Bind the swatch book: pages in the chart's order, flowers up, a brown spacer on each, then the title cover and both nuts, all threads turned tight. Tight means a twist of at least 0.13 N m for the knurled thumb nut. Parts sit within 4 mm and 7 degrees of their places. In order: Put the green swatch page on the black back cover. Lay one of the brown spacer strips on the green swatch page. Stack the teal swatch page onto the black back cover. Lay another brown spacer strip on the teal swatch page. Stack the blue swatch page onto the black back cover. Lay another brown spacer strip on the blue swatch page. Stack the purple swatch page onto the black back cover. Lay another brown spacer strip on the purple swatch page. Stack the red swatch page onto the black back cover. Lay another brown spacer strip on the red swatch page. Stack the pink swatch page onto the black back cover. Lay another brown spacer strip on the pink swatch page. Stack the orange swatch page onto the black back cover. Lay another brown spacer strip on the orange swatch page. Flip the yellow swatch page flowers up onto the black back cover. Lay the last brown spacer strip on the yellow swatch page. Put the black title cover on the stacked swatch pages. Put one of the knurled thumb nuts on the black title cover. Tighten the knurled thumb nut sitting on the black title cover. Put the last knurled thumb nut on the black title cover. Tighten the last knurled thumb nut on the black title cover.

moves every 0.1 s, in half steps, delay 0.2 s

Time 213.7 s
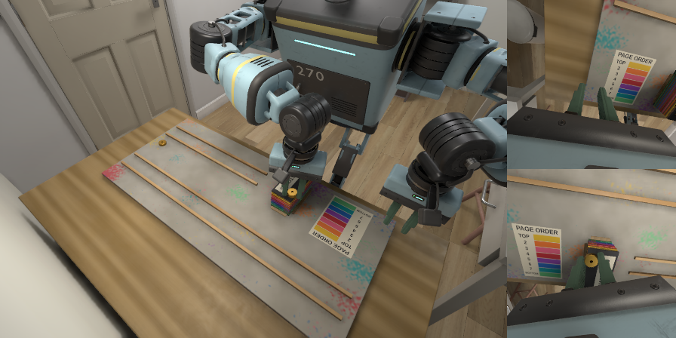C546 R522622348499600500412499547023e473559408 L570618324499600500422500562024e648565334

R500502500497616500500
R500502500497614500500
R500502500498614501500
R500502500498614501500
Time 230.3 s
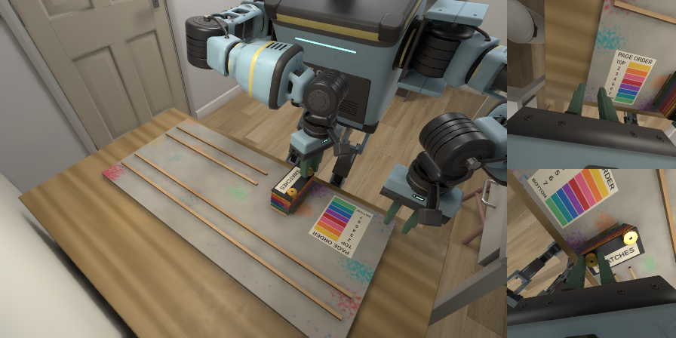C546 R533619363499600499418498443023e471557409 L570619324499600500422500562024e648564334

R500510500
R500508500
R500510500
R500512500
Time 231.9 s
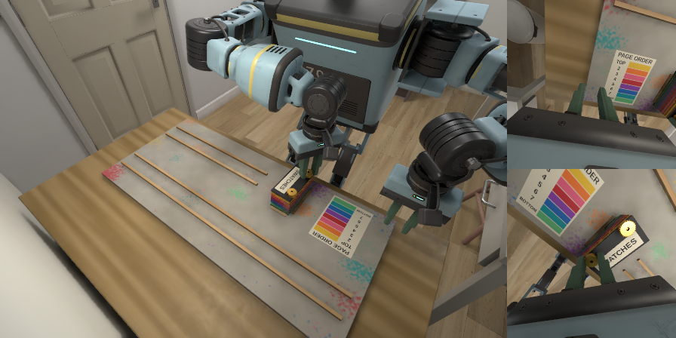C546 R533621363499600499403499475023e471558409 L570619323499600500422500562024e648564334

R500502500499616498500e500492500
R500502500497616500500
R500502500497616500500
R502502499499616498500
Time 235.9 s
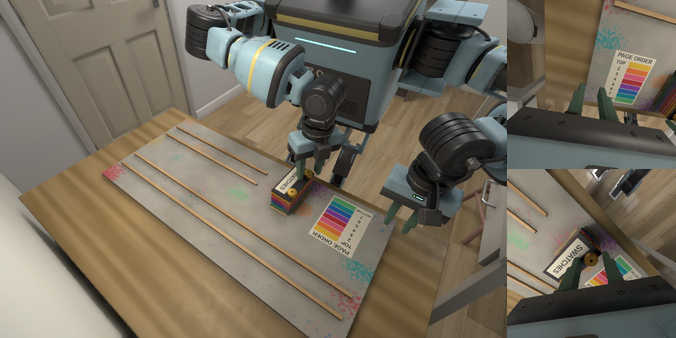C546 R533621363500600500584500554039e472554409 L570619324499600500422500562024e648564334

R500502500500382500500
R498500501500382500500e502502499
R500500500501380502500
R500500500501380502500
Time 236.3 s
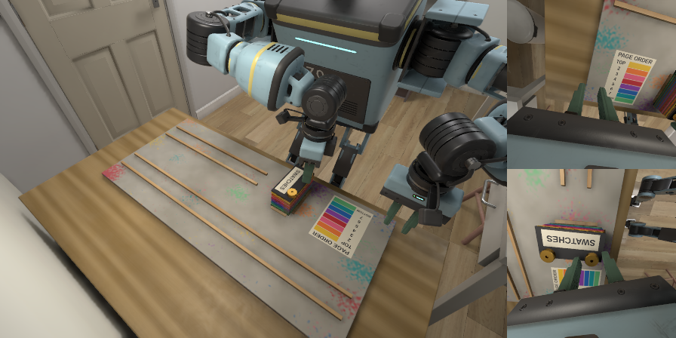C546 R533622363500600500511500599039e472556409 L570619323499600500422500562024e648564334

R500502500503382500500
R500498500503382500500
R500500500500382500500
R500500500500380500500
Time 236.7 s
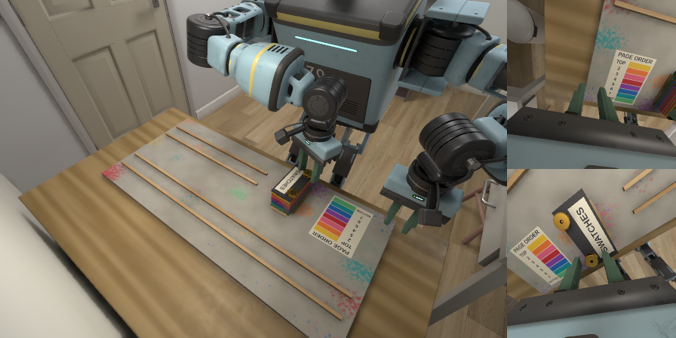C546 R533621363499600500438499579039e472557409 L570619324499600500422500562024e648564334

R500500500501380502500
R500500500501398502478
R500502500500478500500
R500502500500566500500
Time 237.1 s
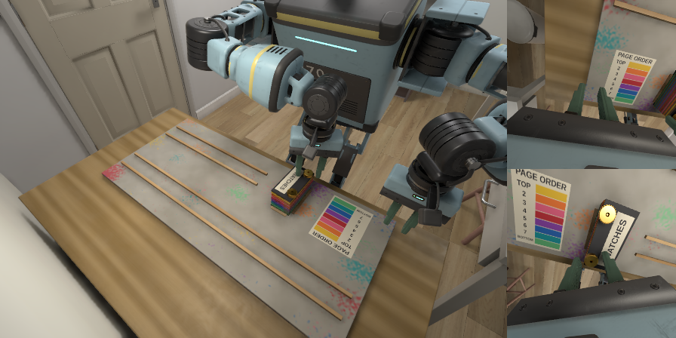C546 R533621363498600499400498501039e471558409 L570619324499600500422500562024e648564334

R500502500500608500500e500492500
R500502500499618498500
R500502500499620498500
R500502500499620498500
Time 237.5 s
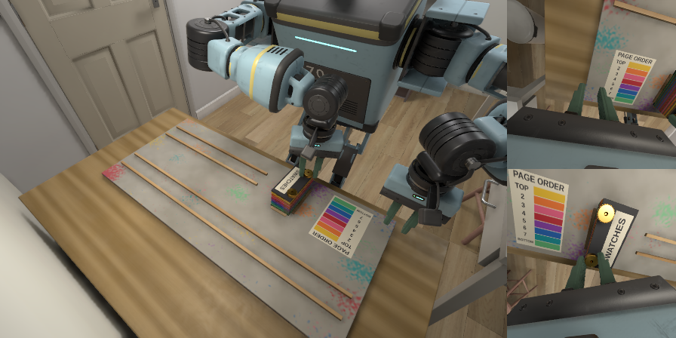C546 R533622363498600500407499536023e471558409 L570619324499600500422500562024e648565334

R500502500497620500500e503486500
R500502500497620500500
R502502499497618500500
R502502499499616498500
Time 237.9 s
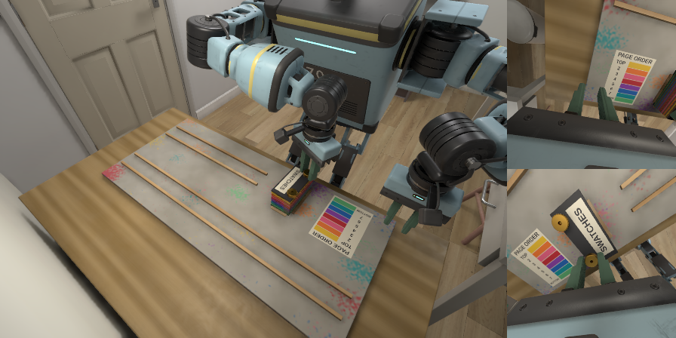C546 R533622364499600500471499596023e472556409 L570619323499600500421500562024e648564334

R502502499499614498500
R502502499497614500500
R502502499497614500500e503484500
R502502499497614500500
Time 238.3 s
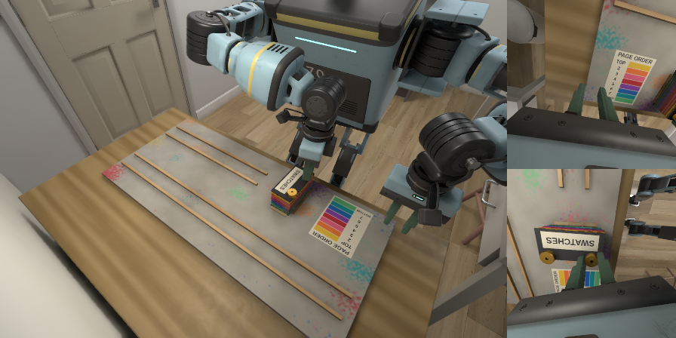C546 R533622364500600501554499584023e472555409 L570619324499600500422500562024e648564334

R502502499497612500500
R502502499497614500500
R502502499499614498500
R500502497499614498500
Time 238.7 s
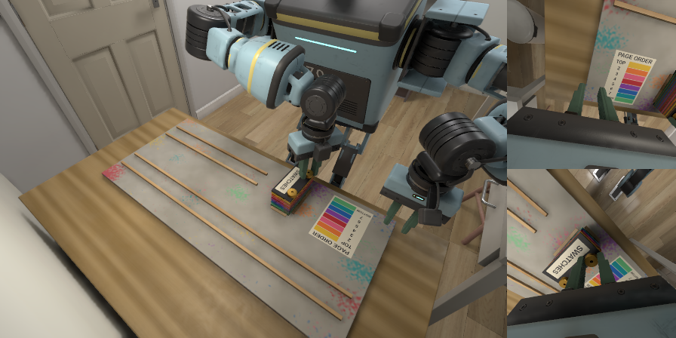C546 R533622364500600500599500515023e472552409 L570619324499600500422500562024e648564334

R500502497499614498500e507480500
R500502497499614498500
R500502497497616500500
R500502497497618500500
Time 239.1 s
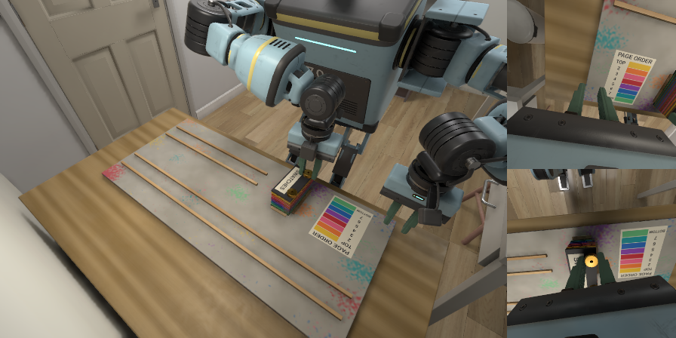C546 R533622364500600499576499435023e473548410 L570619324499600500422500562024e648564334

R500502497499618498500
R500502497499620498500
R500500497497602500500
R500500497497556500500
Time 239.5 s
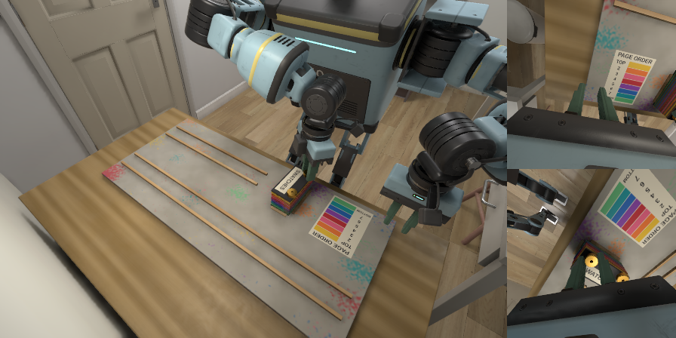C546 R533622364499600499498499400023e475545410 L570619324499600500422500562024e648564334

hold
hold
R500500497497450500516
R500500497498400501500
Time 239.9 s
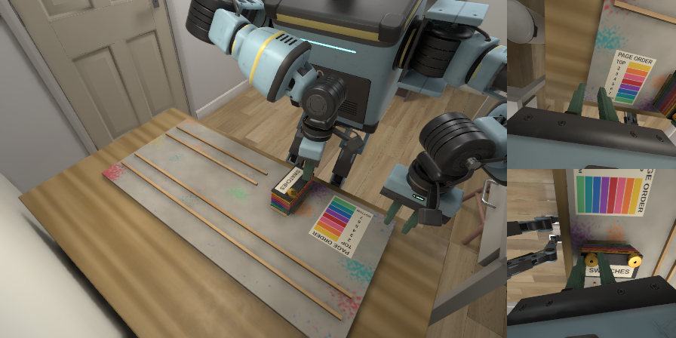C546 R533622364499600499463499407023e476543410 L570619324499600500422500562024e648564334

R500500500500380500500e494512499
R500500500500380500500
R500500500500382500500
R500500500500384500500
